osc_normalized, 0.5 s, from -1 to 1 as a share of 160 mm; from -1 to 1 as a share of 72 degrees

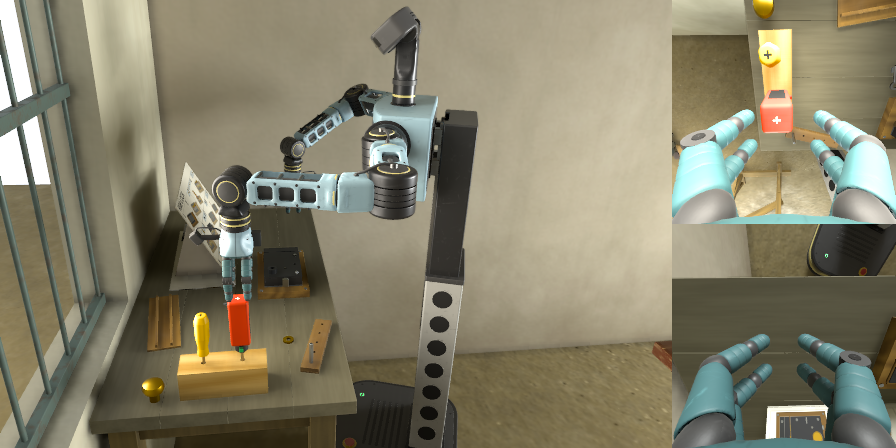R 445 -260 101, 1 -1 -100, -34 94 -1, 28, tips 19 -22 131, 19 22 131, -19 22 131, -19 -22 131. L 318 550 254, 1 -1 -100, 33 -94 1, 61, tips 18 38 131, 19 -39 131, -19 -39 131, -19 39 131. Base. Camera -80 1470 830, 19 -90 -40, -98 -22 2

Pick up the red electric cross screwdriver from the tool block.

[0.000, 0.000, 0.000, -0.002, 0.000, 0.000, 0.49, 0.000, 0.000, 0.000, 0.000, 0.000, 0.000, 0.000, 0.000, 0.000, 0.000, 0.000, 0.000, -0.011, 0.037, -0.051, 0.002, 0.000, 0.011, -0.09, 0.000, 0.000, 0.000, 0.000, 0.000, 0.000, 0.000, 0.000, 0.000, 0.000, 0.000, 0.000, 0.000, 0.000, 0.000]
